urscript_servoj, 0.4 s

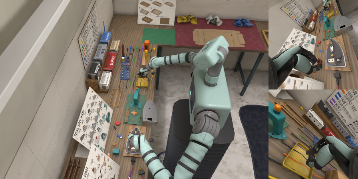R joints -2 57 -12 78 66 -38 15, 392 -538 86, 1 0 -100, 99 -13 1, 9, tips 15 25 90, 14 56 92, 5 36 57. L joints 28 59 -47 118 71 -60 24, 386 173 203, 0 0 -100, -65 76 0, 10, tips 12 -27 105, 19 -50 105, 6 -50 106. Torso joints 401. Base. Camera 275 881 1487, 9 -67 -74, -99 -12 -1
servoj([-0.0350, 0.9968, -0.2161, 1.3552, 1.1433, -0.6716, 0.2686]) # right
rq_move(227) # right
set_thumb([0.015, 0.025, 0.090]) # right
set_index([0.014, 0.056, 0.092]) # right
set_middle([0.005, 0.036, 0.057]) # right
servoj([0.4833, 1.0283, -0.8131, 2.0668, 1.2330, -1.0509, 0.4124]) # left
rq_move(223) # left
set_thumb([0.012, -0.027, 0.105]) # left
set_index([0.019, -0.050, 0.105]) # left
set_middle([0.006, -0.050, 0.106]) # left
set_torso([0.401])
set_base([0.000, 0.000, 0.0000])

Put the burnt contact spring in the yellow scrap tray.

servoj([0.0212, 0.9274, -0.2726, 1.2076, 1.1693, -0.5906, 0.1397]) # right
rq_move(238) # right
set_thumb([0.015, 0.027, 0.089]) # right
set_index([0.014, 0.054, 0.091]) # right
rq_move(255) # left
set_thumb([0.014, -0.046, 0.098]) # left
set_index([0.018, -0.040, 0.101]) # left
set_middle([0.005, -0.039, 0.101]) # left
set_base([0.000, 0.000, 0.0001])
